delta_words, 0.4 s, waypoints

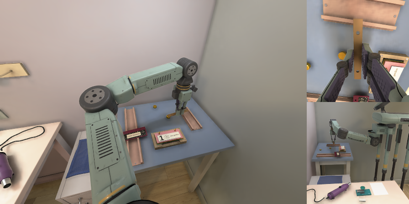R 140 415 469, 1 100 1, 36 1 -93, 15. Base. Camera 499, 0 60 80, 100 0 0

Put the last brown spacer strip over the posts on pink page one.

R left 57 up 2 near 85 tipnear 1 cw 7 close 7 B500500500
